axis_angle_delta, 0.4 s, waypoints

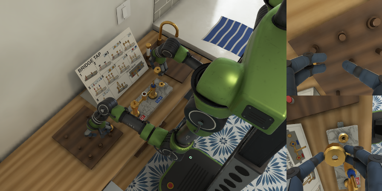R 505 -126 158, 0 -1 -100, -100 8 0, 37, tips 0 -27 145, 12 27 147, -12 26 147. L 528 334 59, 0 0 -100, 48 88 0, 28, tips 0 23 129, 12 -22 130, -12 -22 131. Base. Camera -10 644 1262, 35 -44 -83, -78 -62 0

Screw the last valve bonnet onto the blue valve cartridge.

right position: -3.2 7.6 5.0; rotation: 0.03 0.03 1.00 13.6; gripper: 2.2; thumb: 0.0 1.6 -0.5; index: 0.0 -1.3 -0.3; middle: 0.0 -1.4 -0.4
left position: 0.0 0.0 0.0; gripper: 2.8; thumb: 0.0 -0.1 0.0; index: 0.0 0.1 0.0; middle: 0.0 0.0 0.0
